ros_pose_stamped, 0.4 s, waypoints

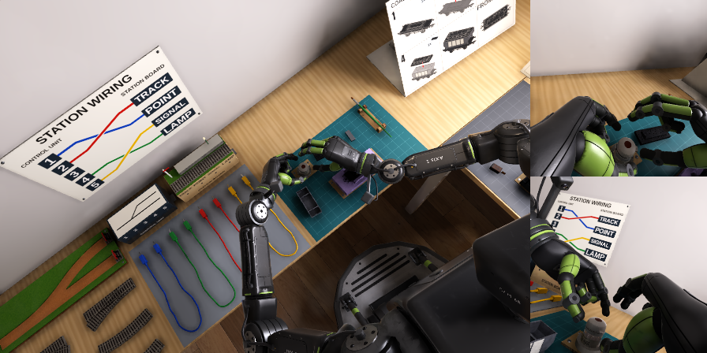R 509 55 818, 53 59 -61, 64 20 75, 52, tips 15 14 124, 23 81 126, 6 80 125, -10 40 66, -22 39 60. L 509 97 814, -13 -77 -62, -99 17 -1, 32, tips 15 -14 124, 15 -78 125, 6 -44 75, -10 -40 66, -21 -39 60. Base. Camera 151 237 1825, 36 -4 -93, -51 -84 -16
right_pose: {position: {x: 0.5086, y: 0.0555, z: 0.8178}, orientation: {x: 0.462, y: 0.769, z: 0.433, w: 0.087}}
right_gripper: {position: 0.0518}
right_thumb: {thumb_x: 0.0154, thumb_y: 0.0137, thumb_z: 0.1244}
right_index: {index_x: 0.0235, index_y: 0.0813, index_z: 0.1255}
right_middle: {middle_x: 0.0058, middle_y: 0.0796, middle_z: 0.1253}
right_ring: {ring_x: -0.0098, ring_y: 0.0400, ring_z: 0.0660}
right_little: {little_x: -0.0215, little_y: 0.0390, little_z: 0.0596}
left_pose: {position: {x: 0.5095, y: 0.0973, z: 0.8138}, orientation: {x: 0.580, y: -0.688, z: 0.283, w: 0.331}}
left_gripper: {position: 0.0319}
left_thumb: {thumb_x: 0.0153, thumb_y: -0.0137, thumb_z: 0.1245}
left_index: {index_x: 0.0153, index_y: -0.0775, index_z: 0.1254}
left_middle: {middle_x: 0.0063, middle_y: -0.0437, middle_z: 0.0748}
left_ring: {ring_x: -0.0099, ring_y: -0.0403, ring_z: 0.0664}
left_little: {little_x: -0.0209, little_y: -0.0390, little_z: 0.0596}
base: {forward: 0.0000, left: 0.0000, turn_left: 0.000}

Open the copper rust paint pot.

right_pose: {position: {x: 0.5107, y: 0.0589, z: 0.8138}, orientation: {x: 0.462, y: 0.767, z: 0.437, w: 0.087}}
right_gripper: {position: 0.0500}
right_thumb: {thumb_x: 0.0152, thumb_y: 0.0143, thumb_z: 0.1244}
right_index: {index_x: 0.0235, index_y: 0.0792, index_z: 0.1255}
right_middle: {middle_x: 0.0061, middle_y: 0.0797, middle_z: 0.1253}
right_ring: {ring_x: -0.0093, ring_y: 0.0401, ring_z: 0.0660}
right_little: {little_x: -0.0215, little_y: 0.0390, little_z: 0.0587}
left_pose: {position: {x: 0.5087, y: 0.0884, z: 0.7958}, orientation: {x: 0.580, y: -0.688, z: 0.283, w: 0.331}}
left_gripper: {position: 0.0246}
left_thumb: {thumb_x: 0.0153, thumb_y: -0.0195, thumb_z: 0.1245}
left_index: {index_x: 0.0154, index_y: -0.0735, index_z: 0.1254}
left_middle: {middle_x: 0.0060, middle_y: -0.0435, middle_z: 0.0745}
left_ring: {ring_x: -0.0098, ring_y: -0.0404, ring_z: 0.0661}
left_little: {little_x: -0.0213, little_y: -0.0390, little_z: 0.0579}
base: {forward: 0.0001, left: 0.0000, turn_left: 0.000}
